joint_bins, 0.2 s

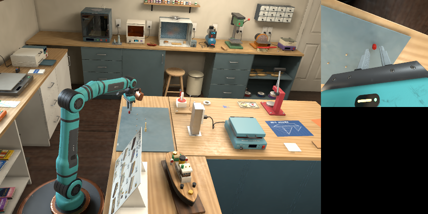R joints -56 6 98 0 76 25, 422 543 55, 0 0 -100, -52 86 0, 29. Base. Camera 537 -1240 1127, 6 86 -51, 100 -4 6

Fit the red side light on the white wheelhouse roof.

128 129 133 128 122 128 68 128 128 128
